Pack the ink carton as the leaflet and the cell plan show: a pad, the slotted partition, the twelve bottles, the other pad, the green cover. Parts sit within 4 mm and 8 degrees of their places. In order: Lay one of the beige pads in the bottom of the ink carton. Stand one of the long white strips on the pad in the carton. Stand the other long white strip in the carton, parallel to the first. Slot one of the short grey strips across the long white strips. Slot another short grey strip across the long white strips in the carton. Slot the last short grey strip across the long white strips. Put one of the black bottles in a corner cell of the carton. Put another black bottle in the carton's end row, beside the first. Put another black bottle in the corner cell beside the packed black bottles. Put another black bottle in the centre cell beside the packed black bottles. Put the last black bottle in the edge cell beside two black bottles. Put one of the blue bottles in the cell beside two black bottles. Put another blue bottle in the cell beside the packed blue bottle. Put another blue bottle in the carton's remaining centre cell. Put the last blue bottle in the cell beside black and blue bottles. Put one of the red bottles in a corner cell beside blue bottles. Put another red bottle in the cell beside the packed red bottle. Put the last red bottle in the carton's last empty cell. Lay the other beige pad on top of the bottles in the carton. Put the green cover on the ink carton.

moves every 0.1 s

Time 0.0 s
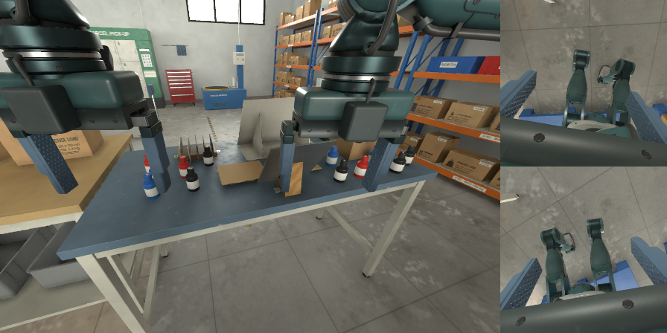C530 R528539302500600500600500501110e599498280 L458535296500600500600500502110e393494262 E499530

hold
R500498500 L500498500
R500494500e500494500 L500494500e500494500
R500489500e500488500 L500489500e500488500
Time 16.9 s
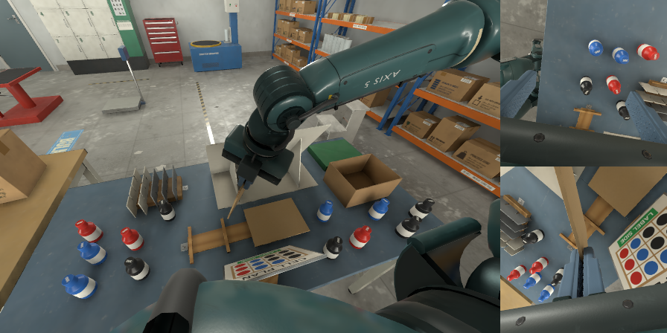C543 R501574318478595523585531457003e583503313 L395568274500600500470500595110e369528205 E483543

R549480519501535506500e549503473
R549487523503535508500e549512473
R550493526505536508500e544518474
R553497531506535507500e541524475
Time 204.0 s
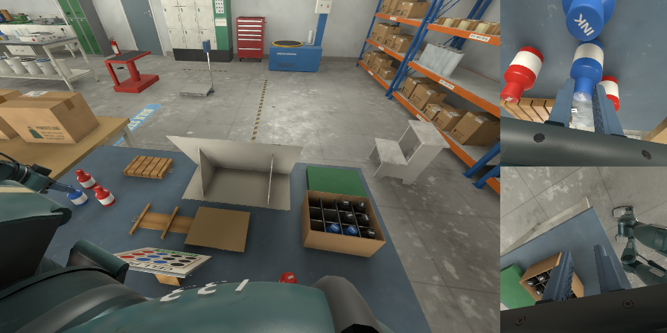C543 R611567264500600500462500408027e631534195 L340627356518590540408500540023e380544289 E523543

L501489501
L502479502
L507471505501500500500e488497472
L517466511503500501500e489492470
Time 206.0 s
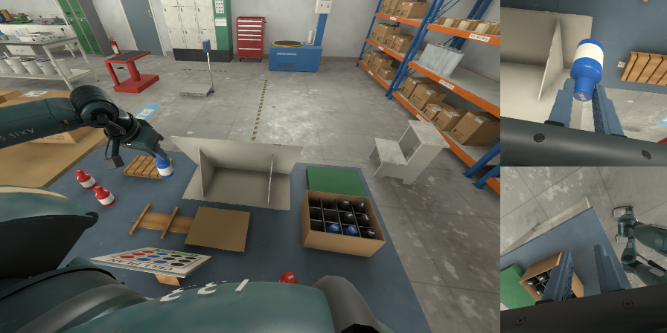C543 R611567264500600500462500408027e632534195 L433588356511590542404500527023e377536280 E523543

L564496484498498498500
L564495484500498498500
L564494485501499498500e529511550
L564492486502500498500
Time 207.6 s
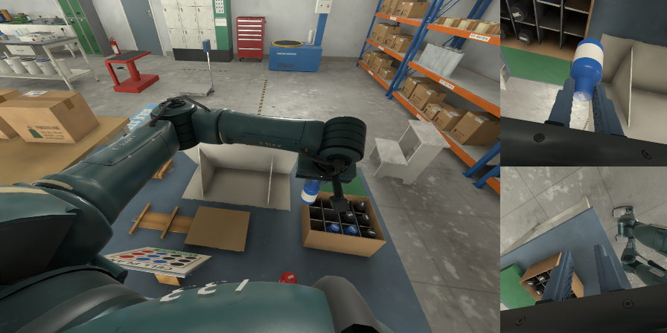C543 R611567264500600500462500408027e632534195 L546591333510589544402502518023e469548330 E523543

L554518488499499501500
L541513492499499501500
R500500500 L526509495
L511505498
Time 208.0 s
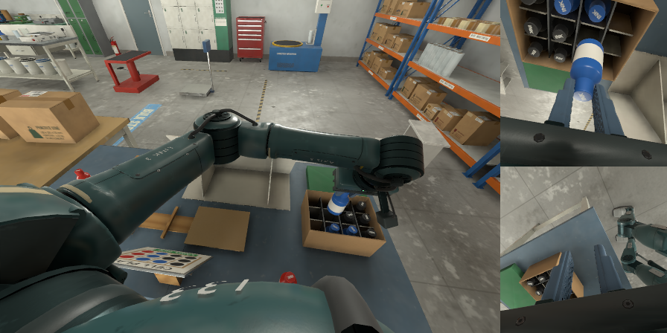C543 R611567264500600500462500408027e631534195 L564597329507590543401500517023e487550323 E523543

L503502500
hold
hold
L497500503500499500500
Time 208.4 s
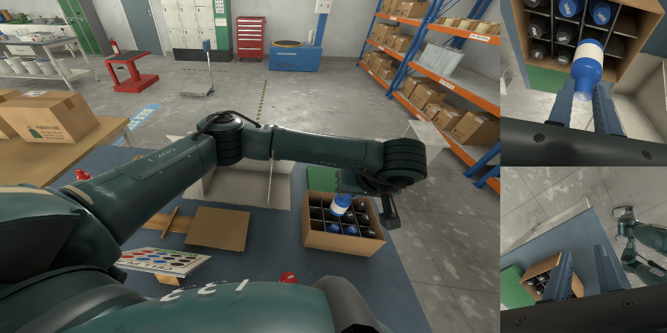C543 R611567264500600500462500408027e631534195 L565598329508590543401500517023e487550322 E523543

L494502506501498500507
L495505505
L499508501
L500515499
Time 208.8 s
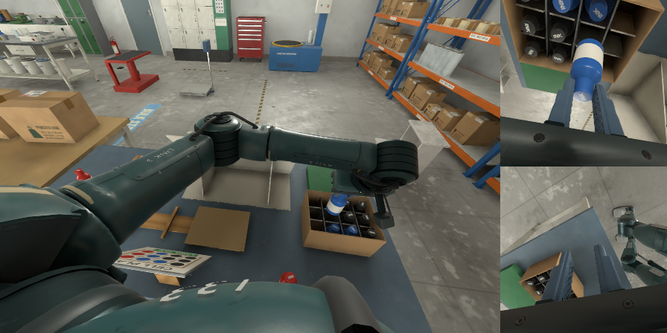C543 R611567264500600500462500408027e632534195 L563599330507590544401500515023e486552323 E523543

L500524499
L500532500
L500536500
L500535499
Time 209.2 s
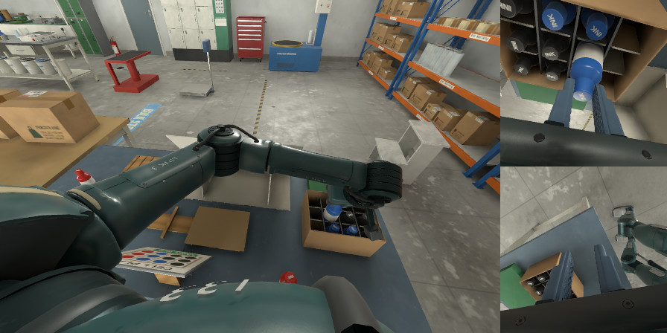C543 R611567264500600500462500408027e632534195 L563610331507589544401500515023e486558322 E523543

L500531499
L500522500
L500514500
L500508500
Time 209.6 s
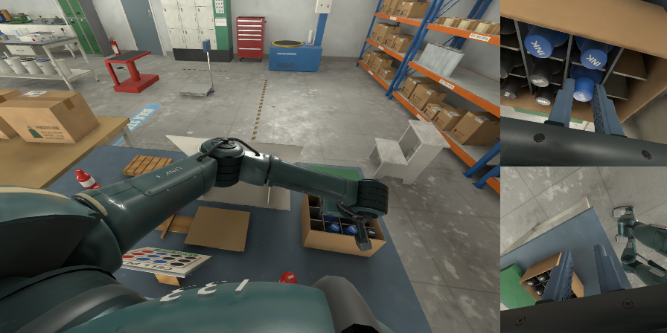C543 R611567264500600500462500408027e631534195 L563623331507589544401500515023e486563320 E523543

L500506499
hold
L500501500
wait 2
L500501500500500501510
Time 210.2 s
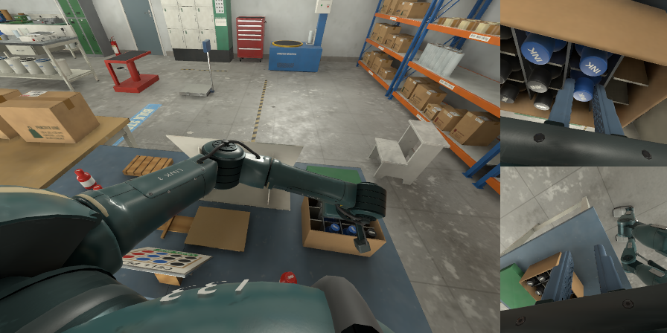C543 R611567264500600500462500408027e632534195 L563624330507589544401500515023e486564319 E523543

L500500500500500501504
hold
hold
hold
hold
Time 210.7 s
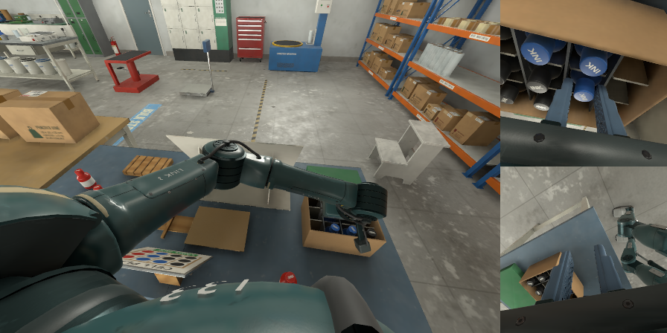C543 R611567264500600500462500408027e632534195 L563624330506589544401499515027e487564319 E523543

hold
L500490500
L499479500
L496472501
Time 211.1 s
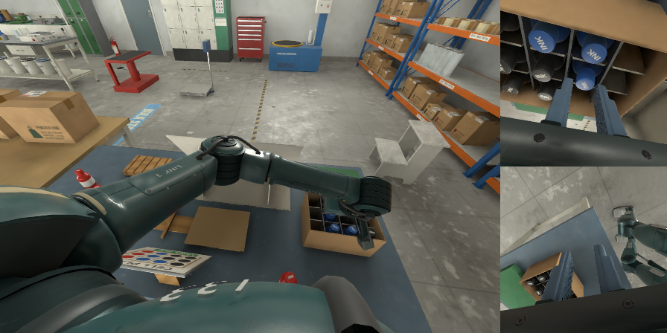C543 R611567264500600500462500408027e631534195 L563618330506589544401500515027e486561320 E523543

L491472501500499500515
L483481501500496500500
L474491502500493500500
L461498503499490500500
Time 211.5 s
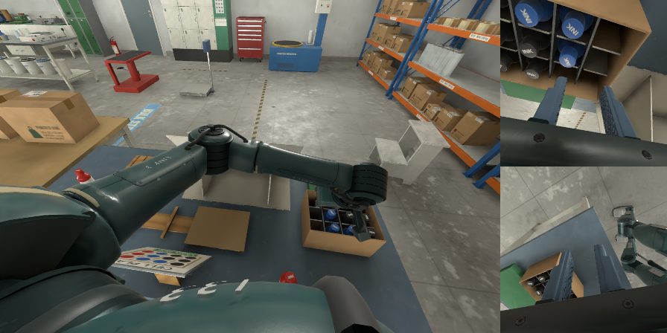C543 R611567264500600500462500408027e631534195 L556612331504589545400500510042e481558324 E523543

L448499503499487500500
L439500503500485500500
L436500503500484501500e451500511
L435500503500484501500
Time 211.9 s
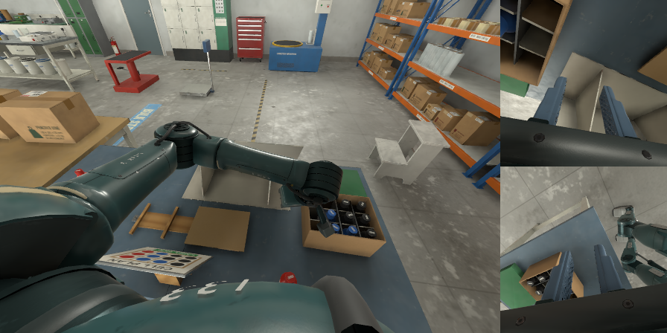C543 R611567264500600500462500408027e632534195 L528611332494589544401500487042e462559329 E523543

L434500503500484501500
L434501503499484501500e447490503
L434500503499484501500e447485500
L434500503500484501500e445489494
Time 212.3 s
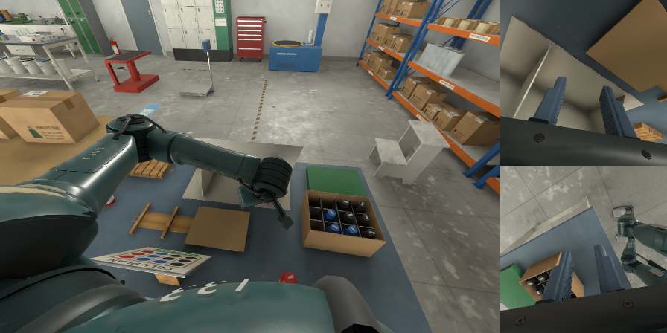C543 R611567264500600500462500408027e631534195 L504611333486590542406500467042e440556330 E523543

L434500503500484501500e443493488
L434500503500484501500e442492483
L434500503500484501500
L435500502500484500500
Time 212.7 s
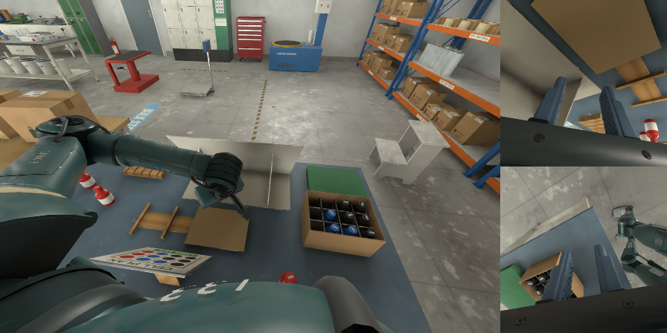C543 R611567264500600500462500408027e631534195 L472611334475590537418500443042e415553323 E523543

L435500502500484500500
L435500503500485501500
L435500503499485501500
L435499502500484501500
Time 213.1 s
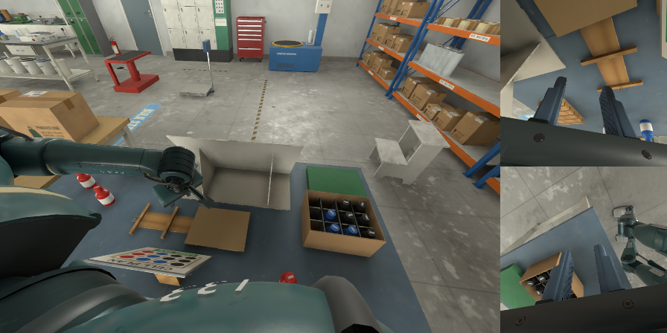C543 R611567264500600500462500408027e631534195 L447611334469590531431500428042e392547306 E523543

L435499502500484501500
L435499502500485501500
L435499502500485500500
L436499502500485500500
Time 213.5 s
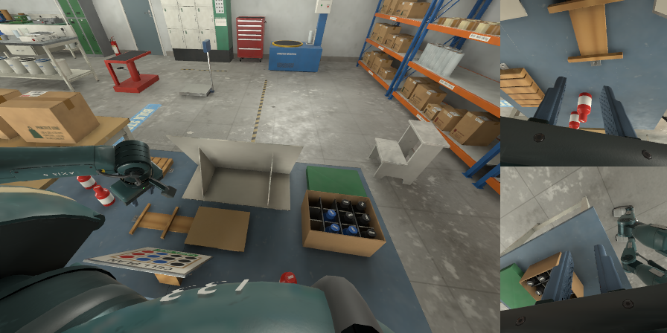C543 R611567264500600500462500408027e632534195 L416611335462590521452500412042e379540286 E523543

L436499502500484501500
L436500502500484501500e491490469
L436500502500485500500e494493473
L436499502500485500500e495494476
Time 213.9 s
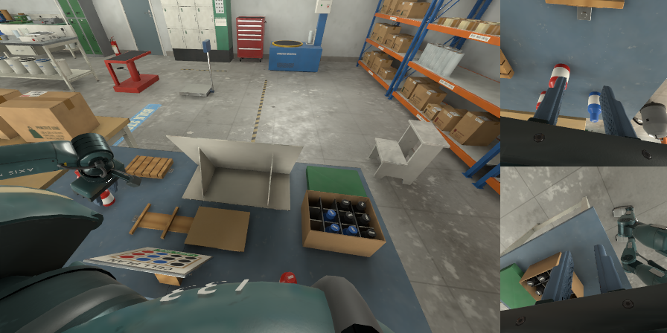C543 R611567264500600500462500408027e631534195 L388611335458590511473500404042e374535272 E523543

L435499501500485501500e497496483
L436499502500484501500
L437499502501484500500
L438499502501485500500
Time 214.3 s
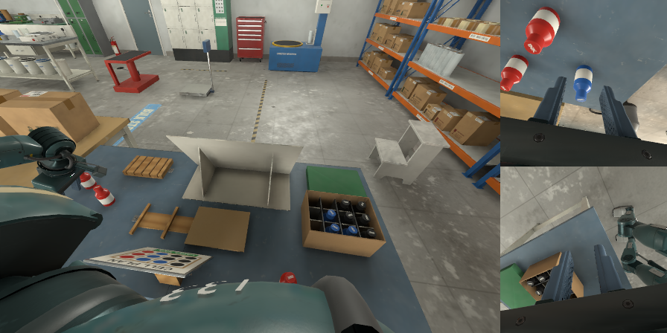C543 R611567264500600500462500408027e631534195 L364611336457590503494500400042e374533267 E523543

L442499501500486501500
L455500501500489501500
L470500501500493501500
L485500500
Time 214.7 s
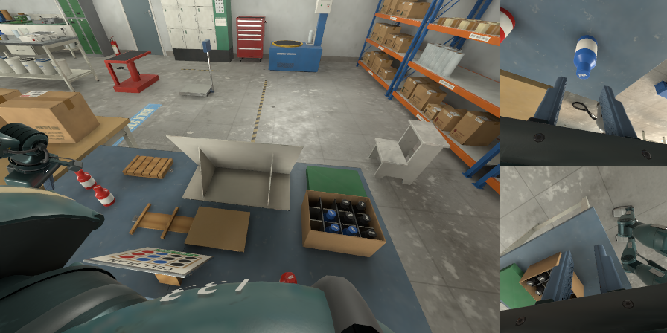C543 R611567264500600500462500408027e632534195 L344611336456590495511500401042e374534269 E523543

L496500500500499500500
hold
hold
hold
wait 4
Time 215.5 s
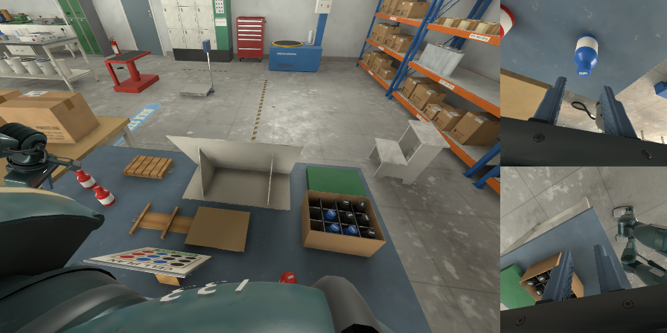C543 R611567264500600500462500408027e631534195 L344611336457590495511500401042e374534269 E523543

L493510499
L485521497
L483526497e501507508
L486526497
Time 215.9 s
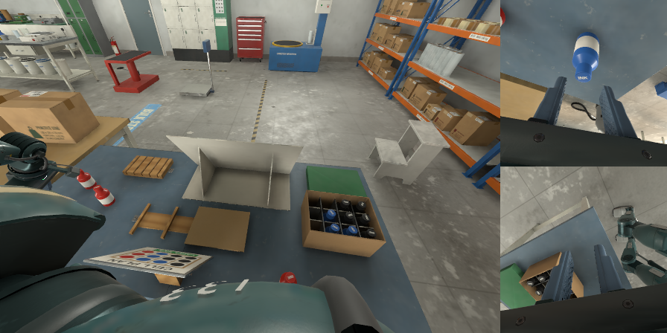C543 R611567264500600500462500408027e631534195 L339617335456590495511500401042e374535272 E523543

L490524499
L493520499
L497512500
hold
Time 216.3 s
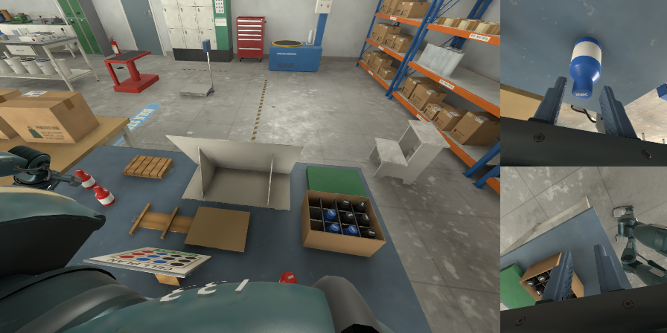C543 R611567264500600500462500408027e632534195 L335626335456590495511500401042e375537276 E523543

hold
L500499500500500500475
hold
L500500500
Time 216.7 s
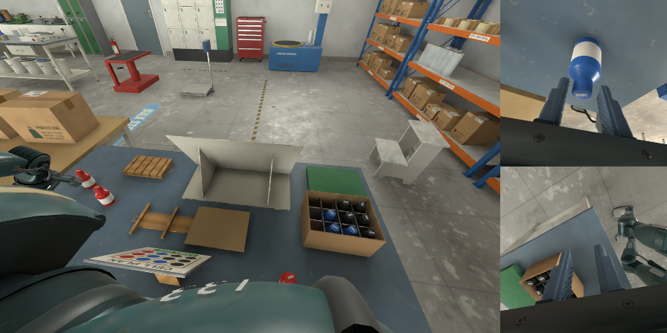C543 R611567264500600500462500408027e631534195 L335626335456590495511500401031e375537276 E523543

hold
hold
hold
L500500500500500500494
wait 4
L502487500
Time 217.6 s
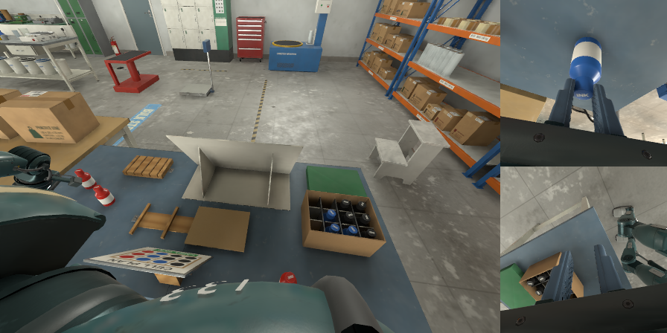C543 R611567264500600500462500408027e631534195 L335626335456590495511500401022e375537276 E523543

L507473501500501500500
L523469502499505500500
L540473505498510500500
L553478507497513500500
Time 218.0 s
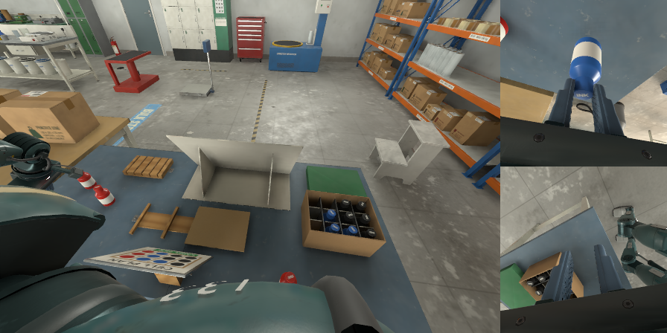C543 R611567264500600500462500408027e632534195 L343616336456590497506499400022e374534270 E523543

L560481507497515499500e499500495
L563482507497515499500e500504501
L563482507497515500500
L565483507497514500500
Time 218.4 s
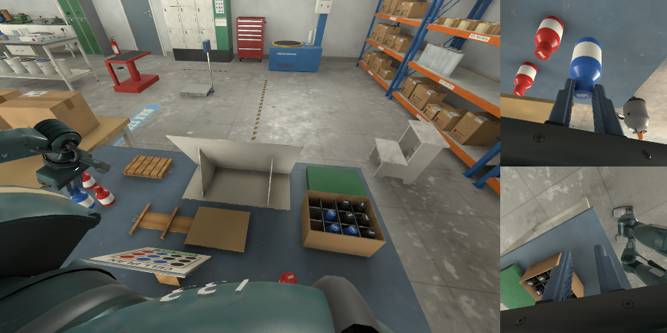C543 R611567264500600500462500408027e632534195 L371607339456590503481494402022e374534269 E523543

L566485506497514500500
L565487505497513500500
L565489504497512500500
L566490504498513499500
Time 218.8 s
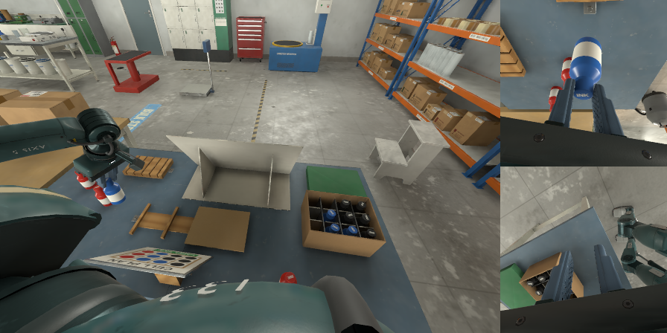C543 R611567264500600500462500408027e632534195 L395601341457590508465491407022e376537280 E523543

L567491504499515499500
L567493502501516498500
L567495502502516498500
L567496501502515498500
